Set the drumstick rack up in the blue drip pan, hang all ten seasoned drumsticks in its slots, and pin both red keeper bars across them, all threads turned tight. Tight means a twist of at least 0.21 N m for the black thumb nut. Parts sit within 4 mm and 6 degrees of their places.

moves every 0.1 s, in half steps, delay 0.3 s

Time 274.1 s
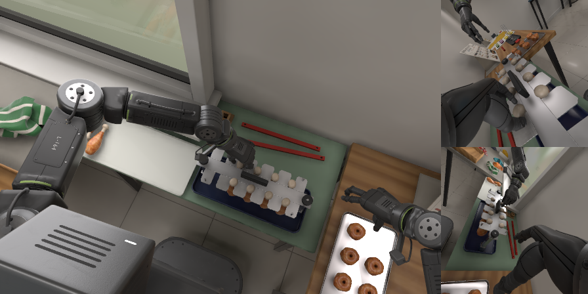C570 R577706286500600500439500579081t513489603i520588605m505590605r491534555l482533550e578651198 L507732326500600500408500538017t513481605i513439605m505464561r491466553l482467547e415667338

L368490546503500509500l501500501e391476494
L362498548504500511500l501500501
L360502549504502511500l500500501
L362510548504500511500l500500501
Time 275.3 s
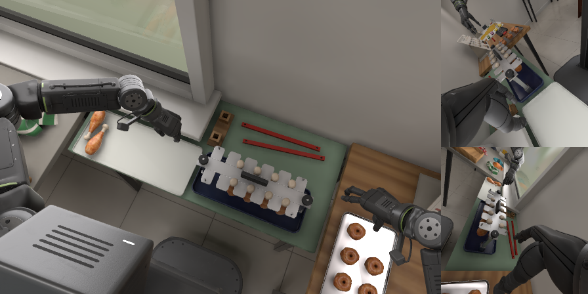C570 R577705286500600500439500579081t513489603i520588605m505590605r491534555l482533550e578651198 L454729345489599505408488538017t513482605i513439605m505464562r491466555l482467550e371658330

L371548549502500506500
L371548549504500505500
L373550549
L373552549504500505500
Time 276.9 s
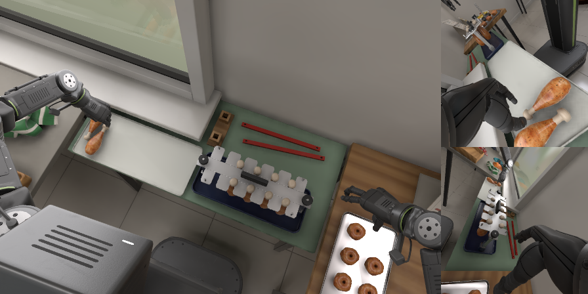C570 R577705286500600500439500579081t513489603i520588605m505590605r491534555l482533550e578650198 L391757371483598507409482538017t513482605i513439605m505464562r491466555l482467550e361667322

hold
hold
L501498497
hold
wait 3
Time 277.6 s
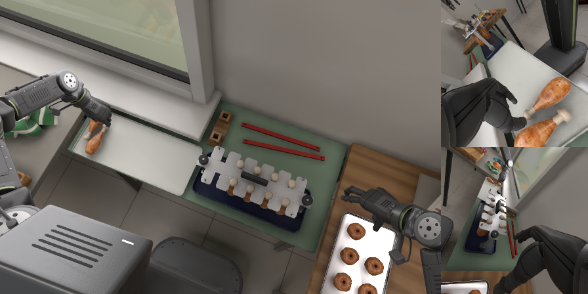C570 R577705286500600500439500579081t513489603i520588605m505590605r491534555l482533550e578650198 L391757371483598507410481538017t513482605i513439605m505464562r491466555l482467550e362667322

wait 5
L499520498
L499540498
L501552497
L501550497
L499542498
L499536496
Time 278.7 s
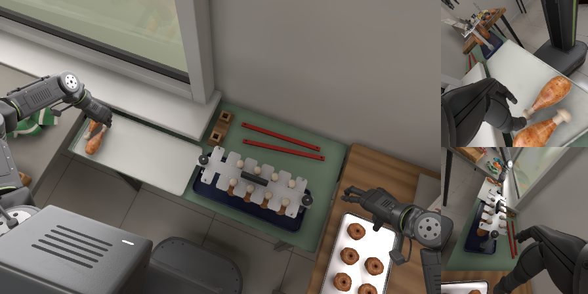C570 R577705286500600500439500579081t513489603i520588605m505590605r491534555l482533550e578650198 L391758371483598507410481538017t513482605i513439605m505464562r491466555l482467550e363669322

L499522498503500501500
hold
hold
hold
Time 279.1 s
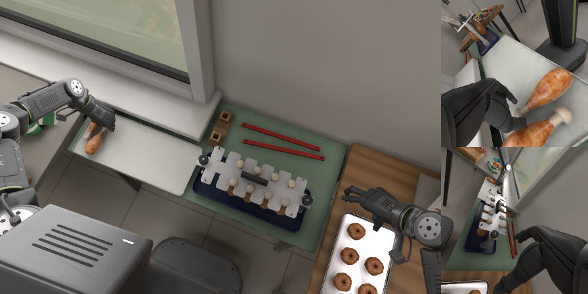C570 R577705286500600500439500579081t513489603i520588605m505590605r491534555l482533550e578650198 L391767371483598507410482538017t513481605i513439605m505464562r491466555l482467550e367674323

hold
Li499500500
Lt500495500i500504500
hold
Lt500495500i500505500
Lt500495500i500505500
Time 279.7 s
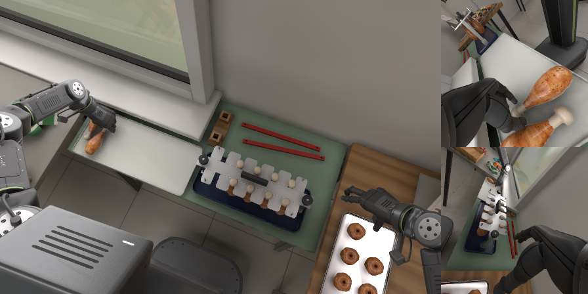C570 R577705286500600500439500579081t513489603i520588605m505590605r491534555l482533550e579650198 L391769371482598508410481538017t513482605i513440605m505464562r491466555l482467550e367675323

Lt500501500
Lt500497499i500503499
Lt501492498i501507498m500500498r500500498l500499498
Li501506498m500500497l501500498
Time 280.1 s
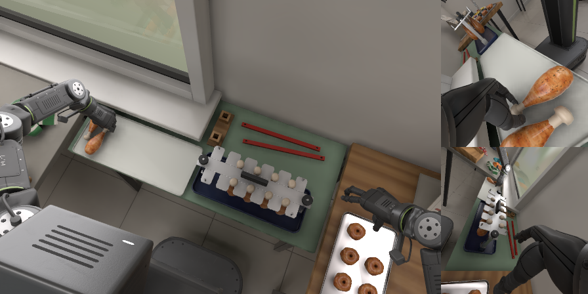C570 R577705286500600500439500579081t513489603i520588605m505590605r491534555l482533550e579650198 L391769371482598508410481538011t513477605i513444606m505464562r491466555l482467550e367675323

Lt500494499i500504499r500500498l501500498
Lt500495499m500500497r500500498l500500498
Lr500500498
Ll500499499
L499500498r500499499
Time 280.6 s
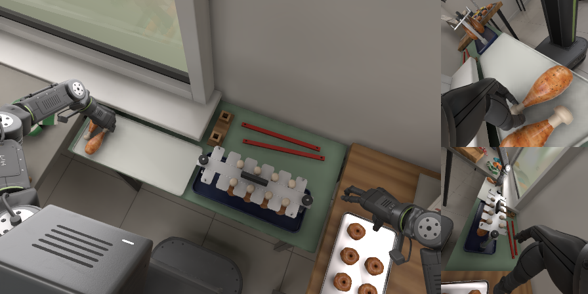C570 R577705286500600500439500579081t513489603i520588605m505590605r491534555l482533550e578650198 L391769371482598508410481538010t513476604i513445605m505464559r492466553l482467548e367675323

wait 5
L499502498
hold
hold
hold
hold
L497476499494500489500t500493498i501505499m500499499r500500499
L495448497490500478500l500500499
L490418489488500470500m500499498r500500498
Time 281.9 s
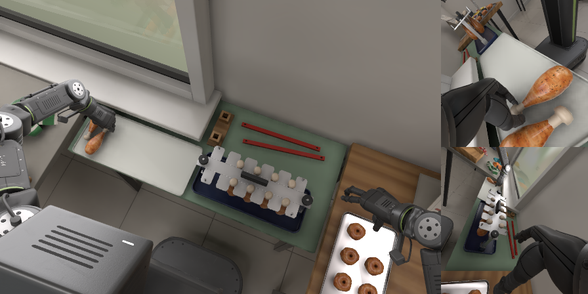C570 R577705286500600500439500579081t513489603i520588605m505590605r491534555l482533550e579650198 L391769371482598508410481538010t513477605i513445605m505464557r492465551l482466546e367675323

L485402475489500472500i501507499
L479396456491500480500t501493498i501507498l500500499
L475398443m500500499r500499499
L484400432
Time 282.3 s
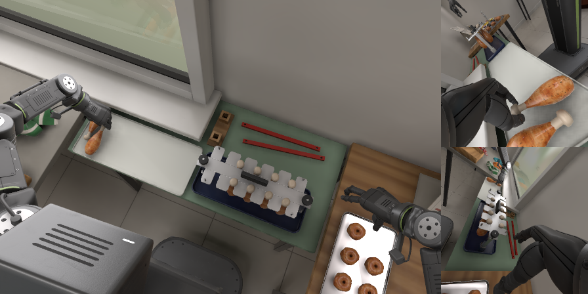C570 R577705287500600500439500579081t513489603i520588605m505590605r491534555l482533550e578651198 L391761370494600503408493539010t512476604i513445605m505463556r492465550l482466545e365673322

L502408430l500499499
L544428435
L584452442
L615470447e499488503
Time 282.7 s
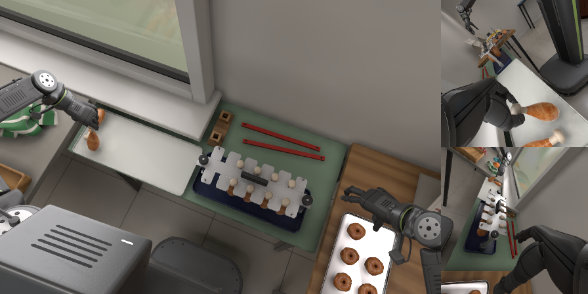C570 R577705286500600500439500579081t513489603i520588605m505590605r491534555l482533550e578650198 L388744361500600501408499539009t513475604i513445605m505463555r492464549l482466544e352663314

L627478451
L631482450
L629482451
L629482451
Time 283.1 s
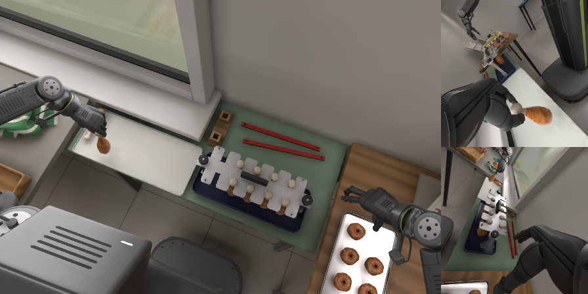C570 R577705286500600500439500579081t513489603i520588605m505590605r491534555l482533550e579651198 L401736351499600500408499539009t513475604i513445605m505463554r492464549l482465544e346658308

L629480451
L630482448
L627482445e553512550
L621484434e554510549
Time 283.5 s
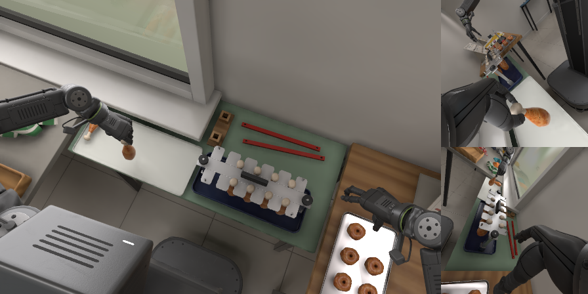C570 R577705286500600500439500579081t513489603i520588605m505590605r491534555l482533550e579651198 L423733344499600500408499539009t513475604i513445605m505463554r492464549l482465544e350659312

L613486422e556508547
L602488409
L595490401
L592494396
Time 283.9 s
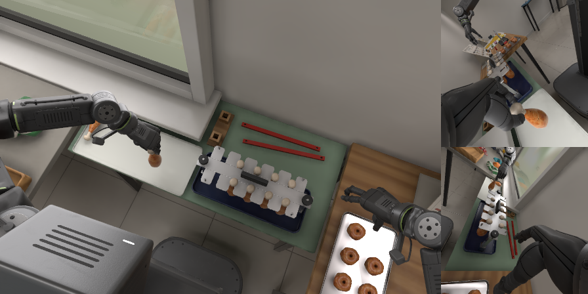C570 R577705287500600500439500579081t513489603i520588605m505590605r491534555l482533550e579651198 L444731335499600500408499539009t513475604i513445605m505463554r492464549l482465544e358661320

L592498397
L600504408
L607508422499498498500
L605512442e612538532
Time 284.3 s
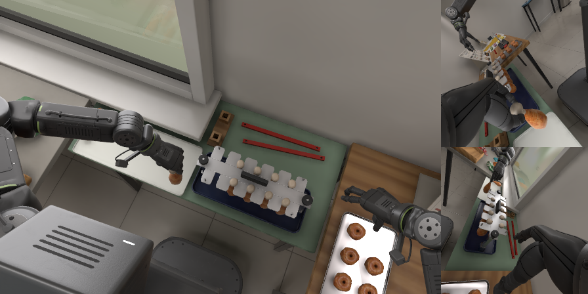C570 R577705286500600500439500579081t513489603i520588605m505590605r491534555l482533550e578651198 L460730319499600500408499539009t513475604i513445605m505463554r492464549l482465544e368664327

L594512460
L564510477
hold
hold
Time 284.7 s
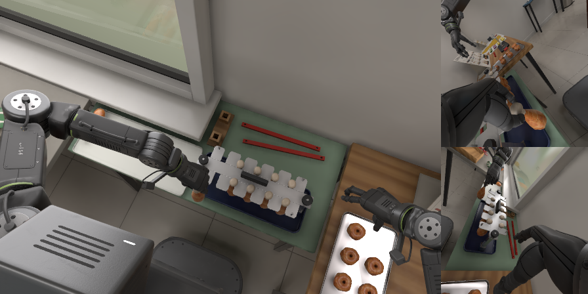C570 R577706286500600500439500579081t513489603i520588605m505590605r491534555l482533550e578651198 L478732306499600500408500539009t513475604i513445605m505463554r492464549l482465544e385670334

hold
hold
hold
hold
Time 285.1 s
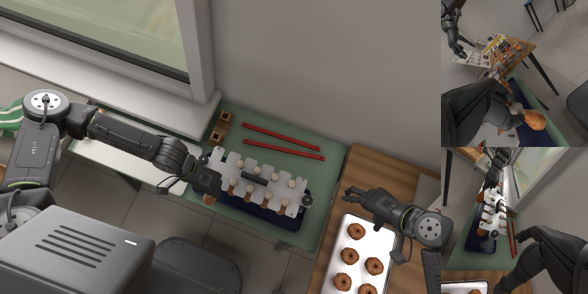C570 R577706286500600500439500579081t513489603i520588605m505590605r491534555l482533550e578651198 L484733304500600500408500538009t513475604i513445605m505463554r492464549l482465544e394673335

hold
hold
hold
L497498499
